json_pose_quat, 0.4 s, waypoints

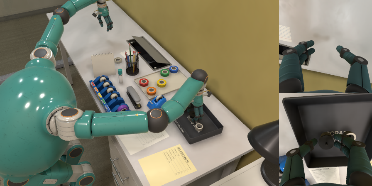R 674 -279 35, 0 -1 -100, -9 -100 1, 43, tips 0 -31 145, 12 30 146, -12 30 146. L 576 593 122, 6 1 -100, -29 96 -1, 59, tips 0 38 145, 12 -37 147, -12 -37 147. Base. Camera 35 -934 985, 34 65 -68, 88 -47 0
{"right": {"position": [0.674, -0.279, 0.035], "rotation": [0.007, 0.999, -0.045, 0.000], "gripper": 0.043, "thumb": [0.000, -0.031, 0.145], "index": [0.012, 0.030, 0.146], "middle": [-0.012, 0.030, 0.146]}, "left": {"position": [0.576, 0.593, 0.122], "rotation": [0.030, -0.144, 0.989, 0.001], "gripper": 0.059, "thumb": [0.000, 0.038, 0.145], "index": [0.012, -0.037, 0.147], "middle": [-0.012, -0.037, 0.147]}, "base": [0.000, 0.000, 0.000]}

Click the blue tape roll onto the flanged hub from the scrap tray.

{"right": {"position": [0.674, -0.279, 0.045], "gripper": 0.044, "thumb": [0.000, -0.031, 0.146]}, "left": {"thumb": [0.000, 0.039, 0.145], "index": [0.012, -0.038, 0.147]}}
